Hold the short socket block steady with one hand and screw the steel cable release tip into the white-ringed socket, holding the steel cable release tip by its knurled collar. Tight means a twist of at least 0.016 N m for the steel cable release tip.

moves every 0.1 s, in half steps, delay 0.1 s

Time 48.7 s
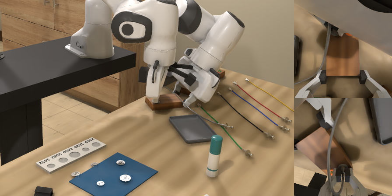C525 R516636542500600500475500403006e410530550 L534639552450585482466500594060e529547666

R502500498500528500508
hold
hold
hold
R500500500
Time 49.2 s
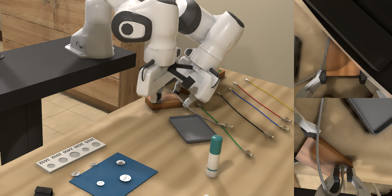C525 R517635541500600500455500411014e411530552 L534639552450585482467500594060e529547666

R500500502500474500500
R500500500500430500500
R498500498500402500500
R500500500500394500500
R500500502500394500500
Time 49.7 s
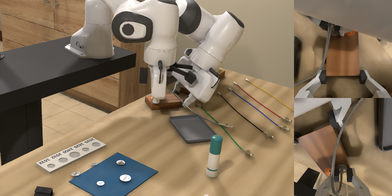C525 R516635541500600500511500401014e410530549 L534639552450585483467500594060e529547666

R500502500500394500500
R500502500500394500500e496504481
R500500500502396500500e496504481
R500498500502402500500
R500500498500412500500
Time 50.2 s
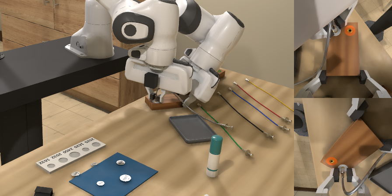C525 R516635542500600500587500451014e410532543 L534639552450585483467500594060e529547666

R500500502500438500500
R500500502502474500500
R500500498502496500500
R500502500
R500500502500502500496
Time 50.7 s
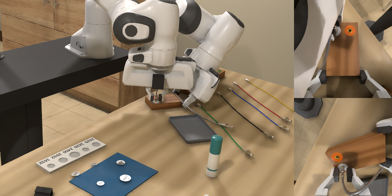C525 R517635541500600500600500497014e409533539 L534639552450585483467500594060e529547666

hold
R500500500
hold
R500500500500500500497
hold
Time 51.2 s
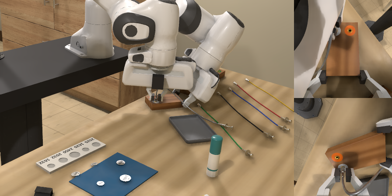C525 R516635541500600500600500496006e409533539 L534639552450585483467500594060e529547666

R500500500500500500497
hold
R500500500500524500500
R500500500500568500505
R500500500498598500500
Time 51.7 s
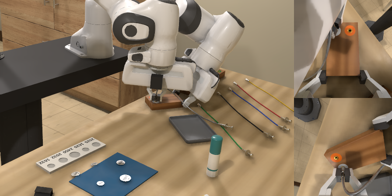C525 R516635542500600500598500481006e409532540 L534639552450585483467500594060e529547666

R500500500498604500500
R500500500500604500500
R500500500500604500500
R502500500498606500505
R502500498498606500500
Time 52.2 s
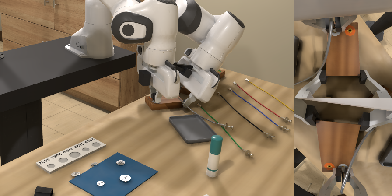C525 R516635542500600501533501406006e410531546 L534639552450585483467500594060e529547666

R500500498500598500500
R500500498500588500500
R500500498500564500500
R500500500500528500500
hold
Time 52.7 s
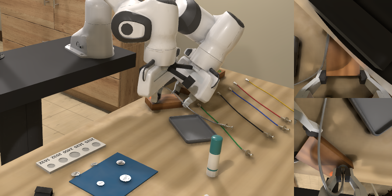C525 R517635542500600500456500410006e411530552 L534639552450585482466500594060e529547665

hold
R500500500500500502524
hold
hold
hold
R500500500
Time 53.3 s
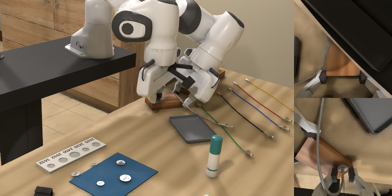C525 R516635542500600500456500410030e411530553 L534639552450585483467500594060e529547666

hold
R498500502
R487498506
R474494515
R461484521
R455474522
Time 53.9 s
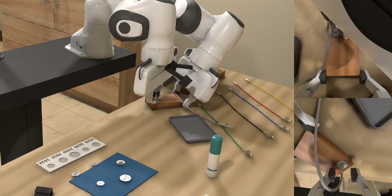C525 R514635542500600500456500410030e409528553 L534639552450585483467500594060e529547666

R461458517
R474446513
R485438508
R491438505
R498448502
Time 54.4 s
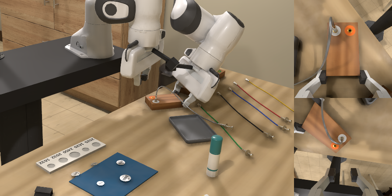C525 R505623547500600500456500410030e400516555 L534639552450585483467500594060e529547666

R500462500
R500480500
hold
hold
L500500500500500500518
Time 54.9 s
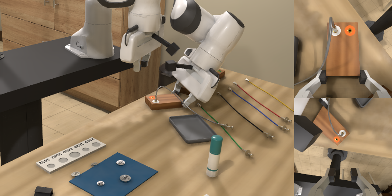C525 R504614548500600500456500410030e396512556 L534639552450585483467500594060e529547666

hold
hold
hold
L502498500
L510482503
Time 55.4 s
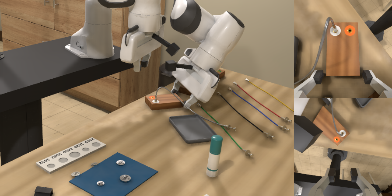C525 R504614548500600500456500410030e396513556 L534639552450585483467500594078e529547666

L519464507
L527442508
L529428510
L523420509
L513420506
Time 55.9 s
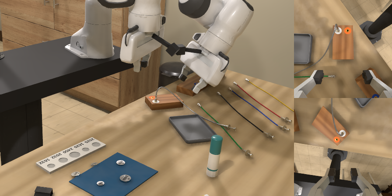C525 R504614548500600500456500410030e396513556 L540625554450585482467500594078e528541669

L508434501
L504450501
L502476500
L502492500
hold
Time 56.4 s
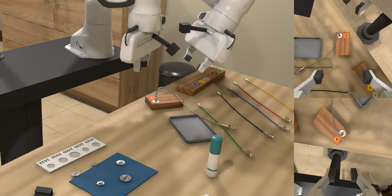C525 R504614548500600500456500410030e396513556 L542612555450585482467500594078e526535671

hold
hold
hold
hold
hold
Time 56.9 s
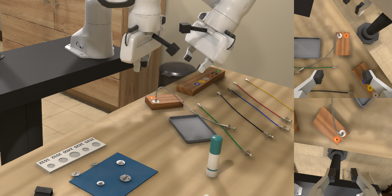C525 R504614548500600500456500410030e396513556 L542612555450585483467500594078e526535671

hold
hold
hold
hold
hold
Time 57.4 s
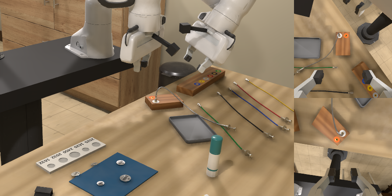C525 R504614548500600500456500410030e396513556 L542612555450585483467500594078e526535671

hold
hold
hold
hold
hold
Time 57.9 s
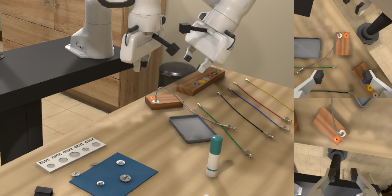C525 R504614548500600500456500410030e396513556 L542612555450585483467500594078e526535671

done
